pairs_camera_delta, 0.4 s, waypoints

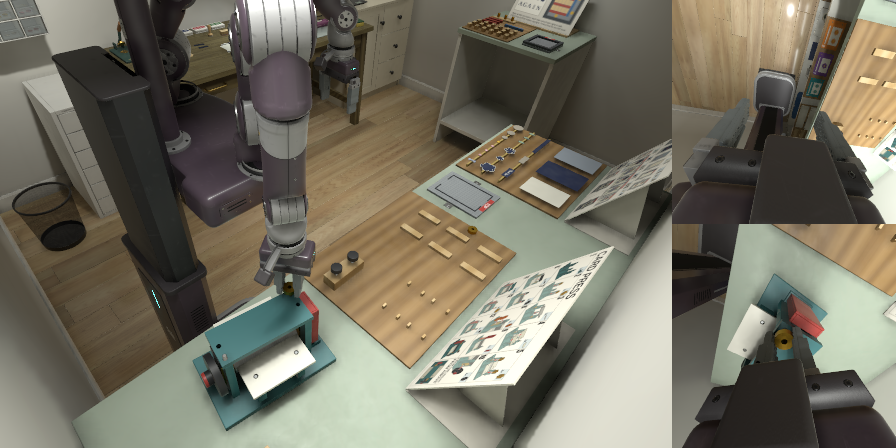R -94 127 821, -5 72 69, 98 15 -9, 25. L 5 -341 1130, -5 72 69, 70 52 -49, 94. Base. Camera 1679, 5 -72 -69

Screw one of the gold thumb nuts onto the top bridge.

R: position x=+2 y=-1 z=+2 grip=-9 | L: position x=+0 y=+0 z=+0 | base forward=+1 left=+0 turn_left=+0.0
